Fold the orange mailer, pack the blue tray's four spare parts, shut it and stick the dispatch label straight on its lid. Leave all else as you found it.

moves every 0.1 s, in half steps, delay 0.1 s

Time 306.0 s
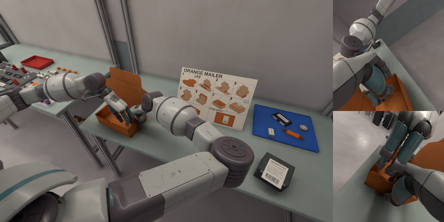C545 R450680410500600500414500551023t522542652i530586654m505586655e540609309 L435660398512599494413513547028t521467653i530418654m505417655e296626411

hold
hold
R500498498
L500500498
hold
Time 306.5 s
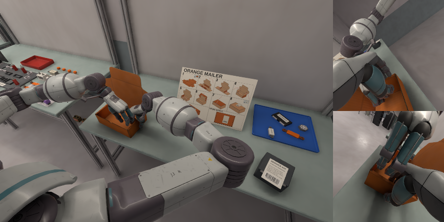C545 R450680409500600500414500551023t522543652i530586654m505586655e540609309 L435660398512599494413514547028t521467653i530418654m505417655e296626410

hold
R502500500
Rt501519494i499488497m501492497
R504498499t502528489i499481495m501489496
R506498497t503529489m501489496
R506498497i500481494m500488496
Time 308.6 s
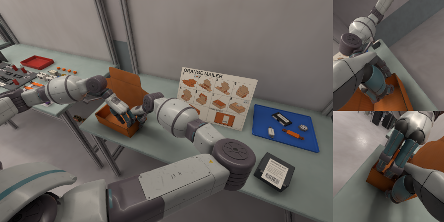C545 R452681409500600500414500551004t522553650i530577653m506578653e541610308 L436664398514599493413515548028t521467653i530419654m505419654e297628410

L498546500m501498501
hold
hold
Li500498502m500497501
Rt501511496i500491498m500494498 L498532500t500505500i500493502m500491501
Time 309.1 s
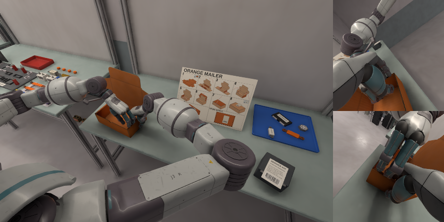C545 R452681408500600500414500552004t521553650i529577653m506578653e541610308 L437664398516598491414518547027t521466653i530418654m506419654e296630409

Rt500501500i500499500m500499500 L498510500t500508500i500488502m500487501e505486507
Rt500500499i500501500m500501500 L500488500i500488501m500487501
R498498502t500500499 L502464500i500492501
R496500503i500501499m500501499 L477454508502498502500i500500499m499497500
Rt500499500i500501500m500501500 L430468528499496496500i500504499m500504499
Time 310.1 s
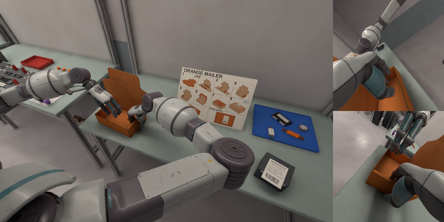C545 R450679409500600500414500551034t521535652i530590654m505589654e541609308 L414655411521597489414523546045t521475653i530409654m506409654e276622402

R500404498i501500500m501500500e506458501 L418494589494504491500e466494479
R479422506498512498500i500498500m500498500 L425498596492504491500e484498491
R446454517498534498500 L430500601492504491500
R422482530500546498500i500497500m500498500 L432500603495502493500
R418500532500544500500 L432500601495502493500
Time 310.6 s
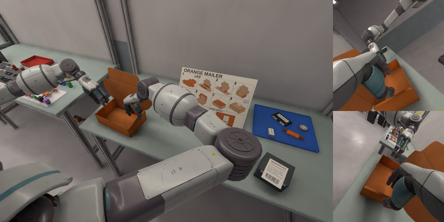C545 R446659410500600500420500560046t521526653i530593654m506591654e541599311 L394652434530594483419534547045t521475653i530410655m506409655e267621397

R421526538500532500500 L434496601495502493500e518498513
R425562545500518500500 L441494604495502493500e530496521
R437588545 L461486606497502494500e550494534
R459594533 L486478610e573490548
R481582518 L518472604e593482557
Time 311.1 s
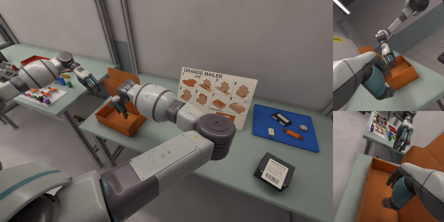C545 R427669421501600498437502578044t521526653i530590654m506590654e531604329 L379651460537590478422543547045t521475653i530410655m506409655e274621401

R495570505 L544476592e605480557
R500556500 L566484554e589486544
R500546498 L582494502e552500521
R501536496 L569500476e519508505
R502538498m500501500 L538502483e504506501
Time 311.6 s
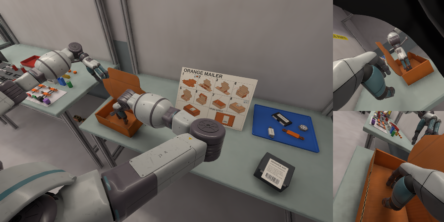C545 R424683424500600499437501578043t521526653i530589654m506589654e527612331 L391646477536591478423543547045t521475653i530410655m506409655e295618412

R502538498i500501501
hold
Rm500501501
Rt501501500i500503501m500501501
hold
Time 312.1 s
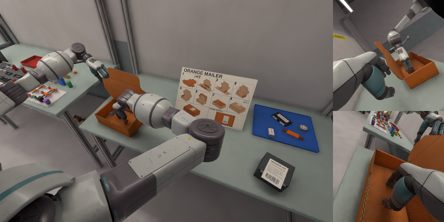C545 R424683424500600499437500578044t521525653i530588654m506590654e527612332 L395645475536591479422542547045t521475653i530410655m506409655e295619412

Rt502502501i500504502 L501504508
Rm500502501
Ri500505502
Rt502502500
Ri501506501
L498504500
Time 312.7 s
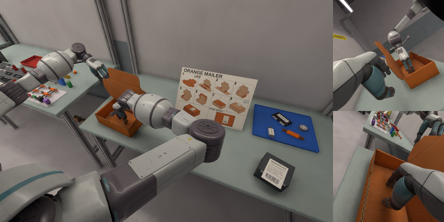C545 R424682423500600500437500578044t521525654i529588655m506591655e527612331 L395645475536591479422542547045t521475653i530410655m506409655e296619413

L479506475498498500500
Rt502502500i501507500 L459510448
Rm499500500 L449514430e404510451
L457514424500498498500e406502451
Ri500506501 L478514429
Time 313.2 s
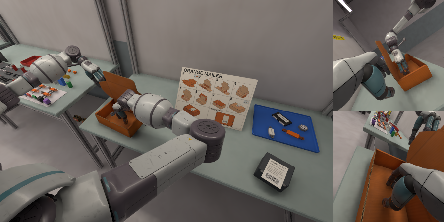C545 R424682423500600500437500578044t521526653i530590654m506591654e527612331 L389647465536591479422542546045t521475653i529409655m506409655e283621407

Rm500499500 L504508438
Rt503502500 L536496459i501500500
L552486481
Ri500507501 L542488495i501497501
Ri500507502 L518496497
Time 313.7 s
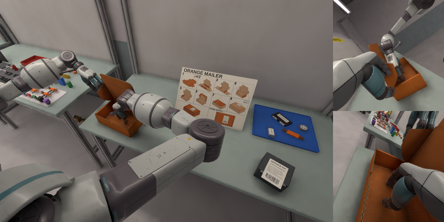C545 R424682424500600500437501578045t521525653i530589654m506590654e527612331 L390646452537591480421542545041t521474653i530411654m506415654e274622401

Rt503505500i501509502m500501501 L478502500m500491501
Ri501510502 L440504504m500490501e465484484
Ri501510502 L417504510m500493501e454478478
R497532496t502505500i501510502m500500501 L418500508503498504500m500499500
R498496498 L464506478505486519500m500502500
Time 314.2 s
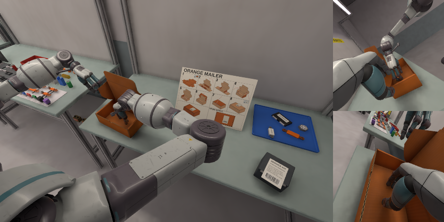C545 R424682423500600500437500578045t522525653i529589654m506591654e527612331 L382646452537591479422543545045t521474653i530410655m506407655e269620399

R499456496e508470501 L515510445512472536500i500500499
R508422486t500501500i501504500e513452496 L546512423516466544500m500502500
R516408473502498500500t499497500i500494499m500500499e521450482 L551510418518464544500
R517416467t498497500i499493499e524454476 L567516419514470536500
R525426467500496502500i499494499 L587524428511476527500
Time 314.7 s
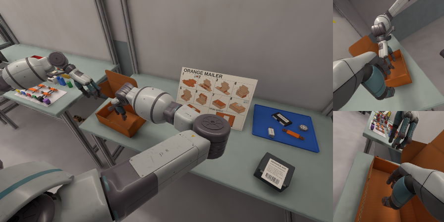C545 R425669421500600500437500578045t523528653i530596656m506590655e530604329 L382649440512599494405513528044t521474653i530410654m506410655e259611394

R559446468506488509500 L610532441507486515500
R599470461513480518500 L623534450e584528551
R622486455516476524500 L619536457500500500500e585530544
R626486454519476525500 L602542468e577534533
R623486459519476527500 L581576490e567546521
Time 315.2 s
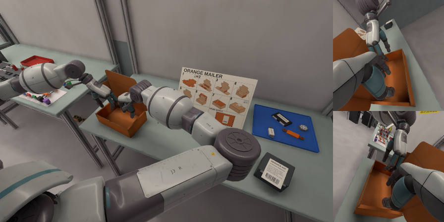C545 R443657411490599508428487568044t521526653i530590655m506591654e543600306 L409656425498600500402498517044t521474653i530410654m506410655e276615405

R619488461519476525500 L566608507e559556510
R619486471518478523500 L540616511e536554498
R619482484516480522500 L517602507e514544489
R612476511509486515500 L502576502
R599468544503494508500 L498550500
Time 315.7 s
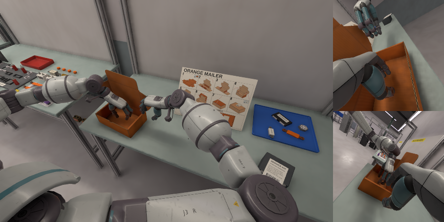C545 R473652403467592521422461549044t521526653i530590655m506591654e549607277 L423680424498600499402499517044t521474653i530410654m506410655e289628407

R576474574501498504500 L496532501
R548488589e487508575 Li500498501
R494498586e484504582 Lt501499500i500499501
R451500569e484502570 Lt501495500i500501501m500501500
R450502541 L494532501t501490499i500503500m500501500
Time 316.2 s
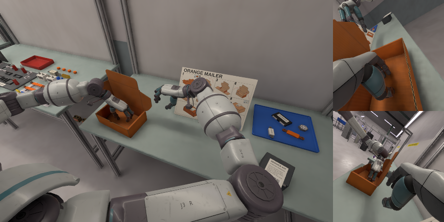C545 R488646419462590521422457545044t521526653i530590655m506591654e547610289 L424682424500600500402500517043t521475653i530412654m506412654e289629406

Lt501491499
Lt501493499i500503500
Lt501495500i500502500m500499500
Lt501497500i500501500
hold
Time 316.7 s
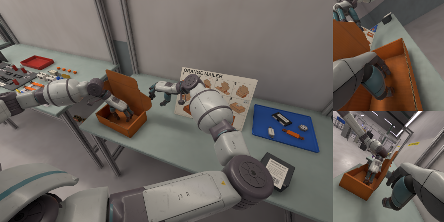C545 R481645423463590521422457546044t521526653i530590655m506591654e545610294 L424682424500600500401500517041t521474653i530411654m506412654e289629406

R499504506 Lt501498500i500500501m500499500
R499506508 Li500500501
hold
hold
hold
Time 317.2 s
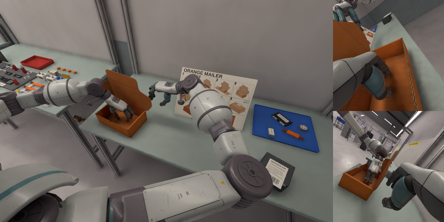C545 R481646424463590521422457546044t521526653i530590655m506591654e545610295 L424682424500600500402500517042t521474653i530412654m506411654e289629406

R486506466500502500500
R471510428500504500500
R460514411500504500500e520488417
R454518419500502500500e515488433
R443520443i501500500e507494460
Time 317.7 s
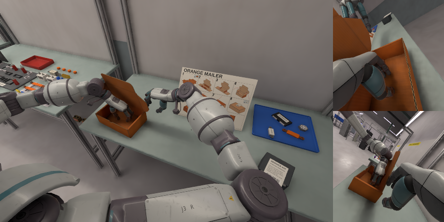C545 R475647410464591523423458548044t521526653i529590655m506591654e548609284 L424682424500600500402500517042t521474653i530412654m506411654e289629406

R438516470
R441498510
R451486535
R470484536i501502500
R490496514i500501500
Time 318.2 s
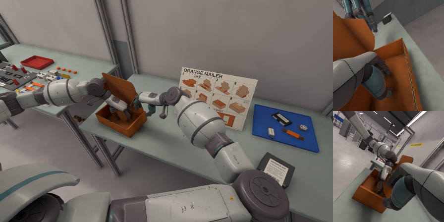C545 R461648408464591522423458548042t521526653i530590655m505587654e548609283 L424682424500600500402500517042t521474653i530412654m506411654e289629406

R519506479m500503501
R544512450i499500500e513488435
R553508432m500502501e514480416
R549500433
R530498460
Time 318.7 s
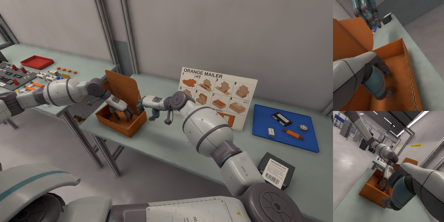C545 R468648397464590523423457547044t521526653i530591654m506591655e550607274 L424682424500600500402500517042t521474653i530412654m506411654e289629406

R512504488m500499499
hold
hold
hold
hold
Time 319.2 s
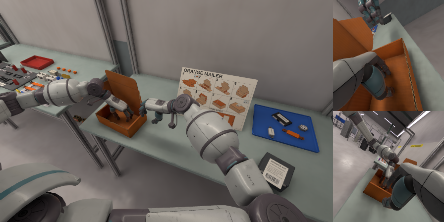C545 R471648393464591522423458547044t521526653i529591654m506590654e550606267 L424682424500600500402500517042t521474653i530412654m506411654e289629406

R503502504
R503502504
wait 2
R528498483491524497500t500496500i500503500m500504500 L496494501
R555494464483550493500t500493500i500507500m500507500 L492452499
R568490460480562491500t500490500i500509500m500510500 L480398489502502500500t500502500i500499500m500499500e479452510
R567490466481562493500t500489500i500510500m500511500 L462370478502504500500e465438506
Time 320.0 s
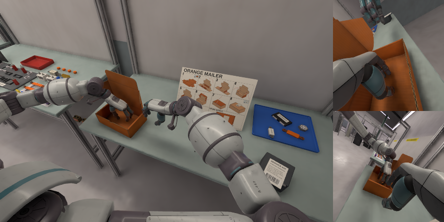C545 R477648390470593522431463562051t521523653i529594655m506594654e551601258 L423679424499600499402499517041t521472653i530411654m506411654e288628407

R568494480483562495500t500489500i500511500m500511500 L445398487500502500500
R568498494483562495500t500489500i500511500m500510500 L432440504498496500500
R569502502483562495500m500507500 L402468521496488501500
R572500504483562493500 L372474534498484500500e389454442
R571498500483562493500 L355476539499482496500
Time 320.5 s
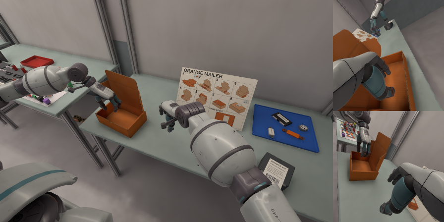C545 R495646385485597518475478594084t521506653i530610655m506610654e550593245 L408657423500600501401500515044t521474653i530410654m506410654e274616403

R569498498483562493500 L356474545498482490500
R571500500483564493500e504496522 L364478562498484474500
R572500504483562493500e504496536 L376480580497488458500
R568500505483558493500e505498542 L387482588499490449500
R562502504483554493500 L401484586499492449500
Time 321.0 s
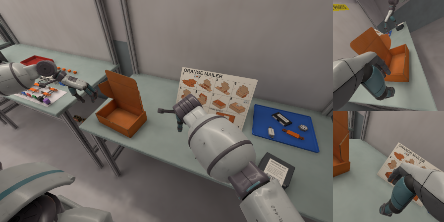C545 R514646385496600508528493596086t521505653i530611655m506611654e551592247 L373650437518598500402518501044t521475653i530410654m506410654e243604380

R543500501487536494500 L437490559500494464500
R518502501493516497500 L476498526
L501504504
hold
L500500500
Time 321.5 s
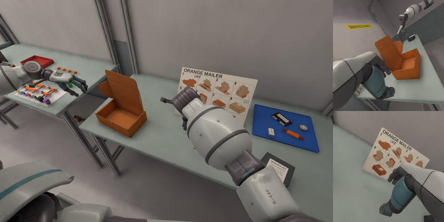C545 R523646385499600500553500585086t521505653i530611655m506611654e552592254 L360647450542591501409542497044t521475653i530410654m506410654e236601371

hold
R498500500
R498500498 L498500498
R497500496 L497498496
hold
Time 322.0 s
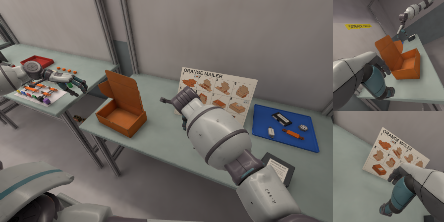C545 R523646385500600500553500585086t521505653i530611655m506611654e552592254 L360647450542591501409542497044t521475653i530410654m506410654e236601371

hold
hold
hold
hold
L498500500 B500499500
L494500501 B501498500
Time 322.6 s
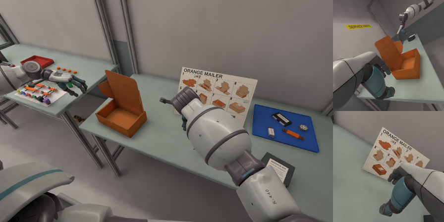C545 R523646384500600500553500585086t521505653i530611655m506611654e552592254 L360647449542591501409542497044t521475653i530410654m506410654e236600371

L492500501 B501497500
L492500501 B501496500
L490502502 B501495500
R500500500 L488500502 B501494500
L486500502 B502493500
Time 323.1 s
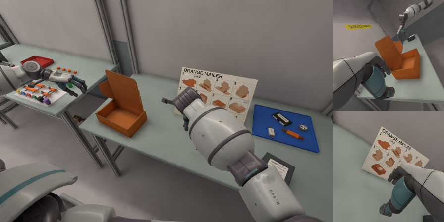C545 R525646384500600500553500585086t521505653i530611655m506611654e553592253 L359647449542591501409542497044t521475653i530410654m506410654e237600370

L486500502 B502492500
L484502503 B502491500
L482502503 B502491500
L478500502 B503490500
L476498502 B503489500
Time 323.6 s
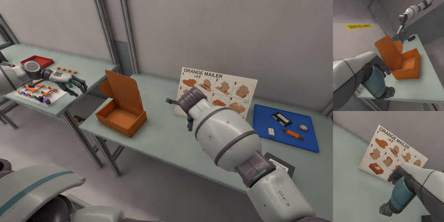C545 R529646383500600500553500585086t521505653i530611655m506611654e558592253 L359647449542591501409542497044t521475653i530410654m506410654e240598367

L476500504 B503488500
L476500504 B503488500
L474500504 B503487500
L472500505 B503487500
L472502505 B503486499
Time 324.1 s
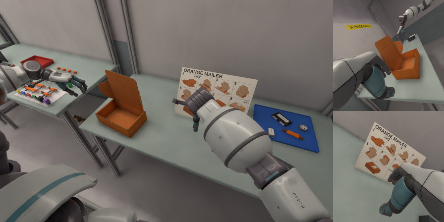C545 R536646382500600500553500585086t521505653i530611655m506611654e564592252 L359647450542591501409542496044t521475653i530410654m506410654e244596364

L470500505 B504485499
L468500505 B504485500
L468498505 B504484500
L468500505 B504484500
L466500504 B504484500
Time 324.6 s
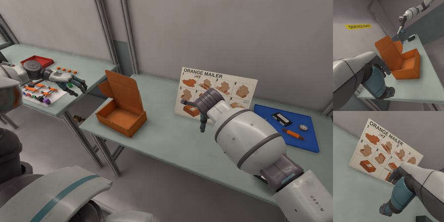C545 R544646381500600500553500585086t521505653i530611655m506611654e572592250 L360647450542591501409542497044t521475653i530410654m506410654e251593360

L466500506 B504483500
L465502506 B504483500
L466500506 B505483500
L465500506 B505483500
L465502506 B505482500
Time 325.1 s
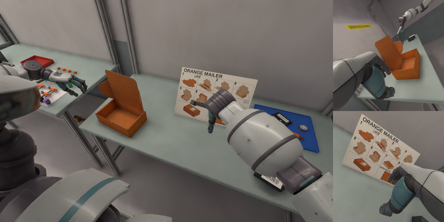C545 R553646380500600500553500585086t521505653i530611655m506611654e580592249 L359647450542591502409542497044t521475653i530410654m506410654e258590357

L464502504 B504482500
L464500504 B504482500
L464498504 B504483499
L465500506 B504483499
L465502506 B504483500
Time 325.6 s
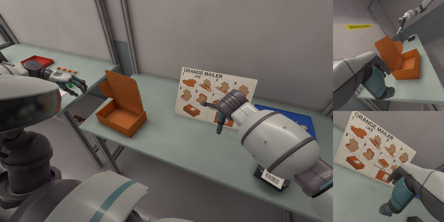C545 R562646378500600500553500585086t521505653i530611655m506611654e590592247 L360647450542591501409542497044t521475653i530410654m506410654e267588353

L465500506 B505483500
L467498506 B505483500
L467500506 B504483500
L467502506 B504483500
L466500504 B504484500
